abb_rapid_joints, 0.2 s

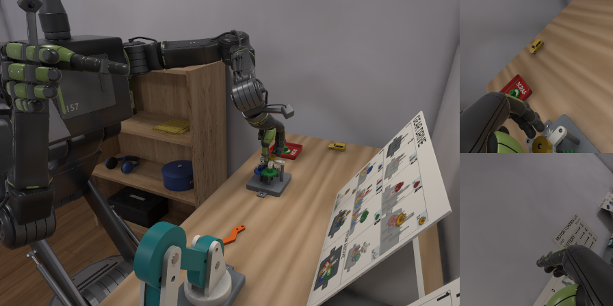R joints 41 11 -6 132 -17 -80 92, 538 -248 428, 95 32 -2, 32 -92 23, 96, tips 15 -12 123, 21 106 124, 4 106 125, -13 107 122, -28 104 102. L joints 98 37 -110 93 73 -104 142, 509 280 97, 1 0 -100, -5 -100 0, 36, tips 14 -21 124, 24 -72 126, 7 -72 125, -10 -40 66, -21 -39 60. Torso joints 377. Base. Camera 878 -458 491, -52 74 -43, 82 57 -1
T_ROB_R: MoveAbsJ [41.3,10.6,-6.2,132.1,-16.6,-79.5,92.2], vmax, fine, tool0;
T_ROB_R: g_MoveTo 96.0;
T_ROB_R: Set_thumb [15.0,-12.0,123.1];
T_ROB_R: Set_index [21.1,105.7,124.2];
T_ROB_R: Set_middle [3.9,106.2,125.3];
T_ROB_R: Set_ring [-12.5,106.7,121.6];
T_ROB_R: Set_little [-28.1,104.4,102.2];
T_ROB_L: MoveAbsJ [98.2,36.9,-109.5,93.2,72.7,-104.4,141.7], vmax, fine, tool0;
T_ROB_L: g_MoveTo 36.0;
T_ROB_L: Set_thumb [14.4,-21.2,124.4];
T_ROB_L: Set_index [23.5,-72.2,125.6];
T_ROB_L: Set_middle [6.7,-72.2,125.5];
T_ROB_L: Set_ring [-10.0,-40.4,66.0];
T_ROB_L: Set_little [-21.4,-39.0,59.6];
Set_torso [376.7];
Set_base [0.0,0.0,0.0];

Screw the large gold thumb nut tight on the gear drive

T_ROB_L: MoveAbsJ [98.1,36.8,-109.5,93.0,72.7,-104.4,141.5], vmax, fine, tool0;
T_ROB_L: g_MoveTo 23.2;
T_ROB_L: Set_thumb [15.4,-27.7,123.9];
T_ROB_L: Set_index [23.5,-66.7,125.1];
T_ROB_L: Set_middle [6.6,-66.7,125.0];
T_ROB_L: Set_ring [-10.0,-40.4,65.5];
T_ROB_L: Set_little [-21.2,-39.2,59.8];
Set_base [0.1,0.0,0.0];
